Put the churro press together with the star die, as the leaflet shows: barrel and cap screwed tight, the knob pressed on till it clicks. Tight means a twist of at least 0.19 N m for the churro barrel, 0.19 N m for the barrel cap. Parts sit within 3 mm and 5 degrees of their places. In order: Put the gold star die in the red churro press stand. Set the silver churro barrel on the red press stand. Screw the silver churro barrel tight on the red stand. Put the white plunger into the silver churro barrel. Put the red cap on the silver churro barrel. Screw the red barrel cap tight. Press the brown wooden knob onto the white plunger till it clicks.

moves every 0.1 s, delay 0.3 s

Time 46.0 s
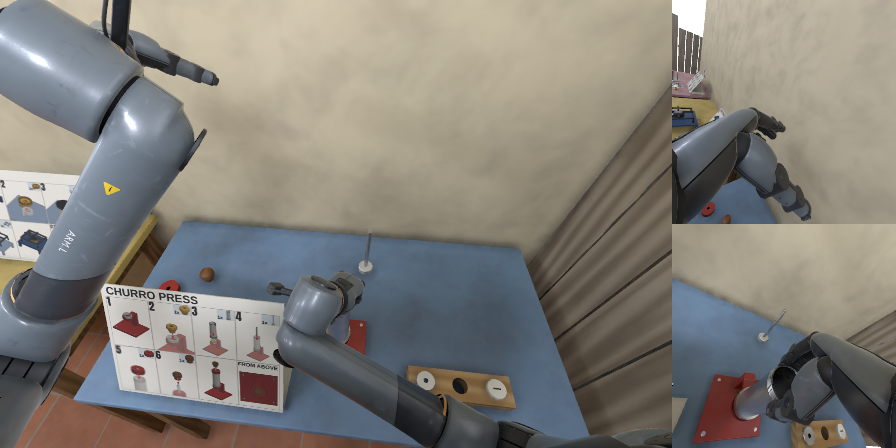C546 R501654335500600500553500585044t516511623i526571625m506571625r486543557e559623260 L445539363533550580589513455096t517513622i529394624m506393625r482393621e407590281

R496501501499476499500t500499500i500502500m500502500
R497500500500456500500t501498500i500503500m500502500e548490505
R499500498500446501500t501495500i501509500m500510500r500499503
R500500498499442501500t501494500i501511500m500512500r500499505e560475515
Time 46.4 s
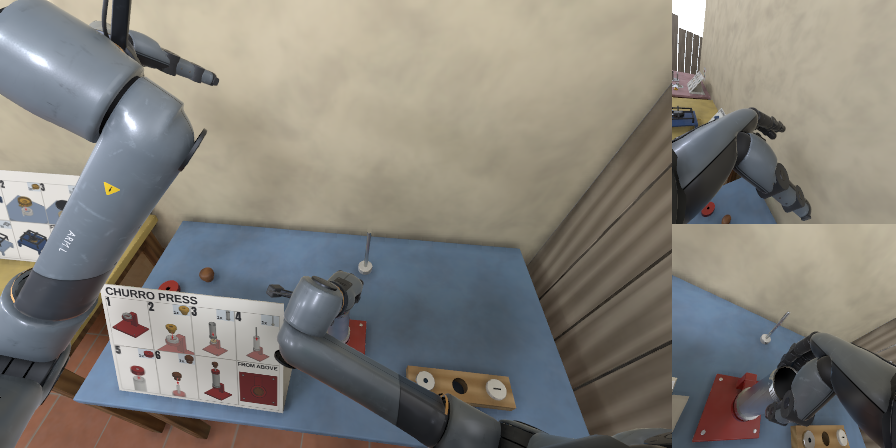C547 R500654335501600500539500592049t516508623i526573625m506574625r486543557e563622260 L445539363533551580589513455096t517513622i529394624m506393625r482393621e407590281

R499500497499441501500t500498500m500509499r500499505
R498499498500442501500t500503500r500499505
R498499498500443501500t500505500r500499504
R498498498499443501500r500499504
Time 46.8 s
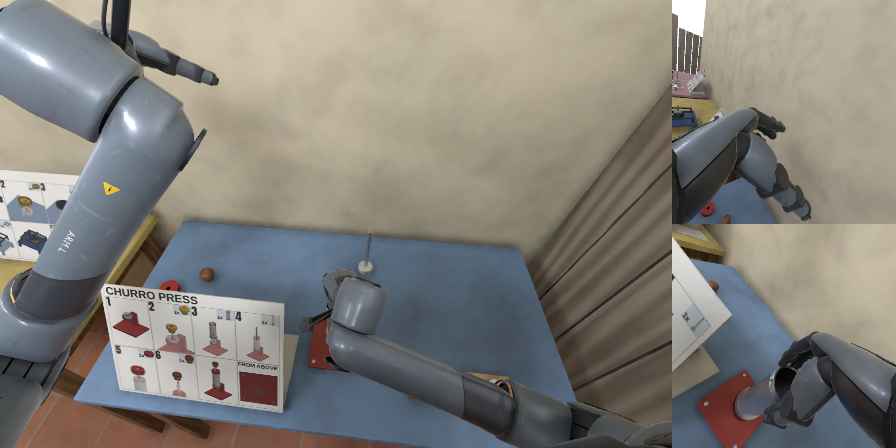C546 R499654334501600500458500591065t517503623i527584625m506585625r487542561e587613267 L445539363533550580588513455096t517513622i529394624m506393625r482393621e406590281

R500498498499446501500m500499500
R502499499499449501500
R502499499499449500500
R501498499499448500500e479480536
